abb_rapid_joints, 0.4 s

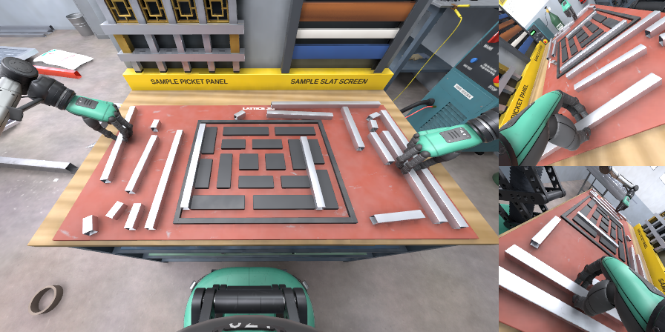R joints 79 83 -75 79 126 -83 -99, 450 -456 30, 0 0 -100, 2 100 0, 15, tips 15 30 125, 24 60 126, 6 61 126, -10 41 57, -21 41 52. L joints 67 49 -28 52 90 -98 -89, 573 421 29, 0 0 -100, -14 99 0, 16, tips 15 -33 123, 24 -63 125, 6 -64 125, -10 -41 57, -22 -41 52. Torso joints 143. Base. Head 0 41. Camera 194 0 426, 55 0 -83, 0 -100 0
T_ROB_R: MoveAbsJ [79.1,83.3,-74.6,79.4,126.2,-83.2,-99.1], vmax, fine, tool0;
T_ROB_R: g_MoveTo 15.4;
T_ROB_R: Set_thumb [15.0,30.5,124.6];
T_ROB_R: Set_index [24.3,60.5,125.9];
T_ROB_R: Set_middle [6.4,61.2,125.5];
T_ROB_R: Set_ring [-9.5,41.0,57.0];
T_ROB_R: Set_little [-21.5,40.5,52.2];
T_ROB_L: MoveAbsJ [66.7,49.0,-28.3,52.2,89.6,-98.4,-89.4], vmax, fine, tool0;
T_ROB_L: g_MoveTo 15.8;
T_ROB_L: Set_thumb [15.1,-32.8,123.4];
T_ROB_L: Set_index [23.5,-63.4,124.6];
T_ROB_L: Set_middle [6.2,-63.6,124.6];
T_ROB_L: Set_ring [-9.5,-41.2,57.2];
T_ROB_L: Set_little [-21.6,-40.9,51.6];
Set_torso [143.2];
Set_base [0.0,0.0,0.0];
Set_head [-0.1,41.1];

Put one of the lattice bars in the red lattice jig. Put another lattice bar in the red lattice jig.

T_ROB_R: MoveAbsJ [80.5,84.2,-73.0,81.2,125.8,-85.0,-96.5], vmax, fine, tool0;
T_ROB_R: g_MoveTo 0.8;
T_ROB_R: Set_thumb [17.0,44.5,120.6];
T_ROB_R: Set_index [22.9,52.9,123.6];
T_ROB_R: Set_middle [6.4,54.6,123.3];
T_ROB_R: Set_ring [-10.2,43.6,55.6];
T_ROB_R: Set_little [-21.7,42.3,50.6];
T_ROB_L: MoveAbsJ [67.2,50.0,-27.3,55.7,90.0,-99.1,-84.5], vmax, fine, tool0;
T_ROB_L: g_MoveTo 1.1;
T_ROB_L: Set_thumb [15.9,-43.3,120.2];
T_ROB_L: Set_index [22.8,-58.4,123.1];
T_ROB_L: Set_middle [6.0,-58.9,123.0];
T_ROB_L: Set_ring [-10.5,-42.2,56.2];
T_ROB_L: Set_little [-21.6,-41.9,50.6];
Set_base [0.0,-0.1,0.0];
